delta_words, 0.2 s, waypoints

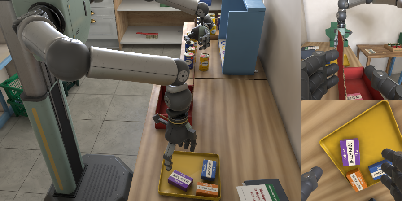R 54 712 677, 0 100 0, 58 -1 81, 92, tips 0 -56 145, 23 54 147, 0 54 146, -23 54 146. L 175 577 1246, -35 -1 -94, -94 1 35, 39, tips 0 29 145, 23 -28 146, 0 -28 147, -23 -28 147. Base. Camera 1642, -3 58 81, 100 5 0

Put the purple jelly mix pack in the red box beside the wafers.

R right 2 down 12 near 2 close 5t500504500i500498500m500496500r500496500 L open 1t500500500i500500500m500500500r500500500 B500500500
